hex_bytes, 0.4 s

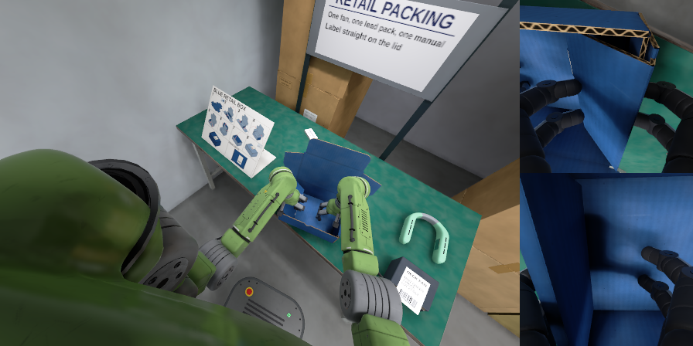R 308 779 314, 3 100 -1, -90 3 43, 77, tips 19 -46 147, 18 47 146, -18 46 146, -18 -46 146. L 132 751 382, 24 95 19, -89 14 43, 48, tips 18 32 130, 18 -32 131, -18 -32 131, -18 31 130. Base. Camera 797, 0 81 58, 100 0 0

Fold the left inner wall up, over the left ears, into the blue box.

8008008008008008005D58008008008008008008008008008008008007A18168DB6AA5C887CA0D800800800800800800800800800800800800800800800
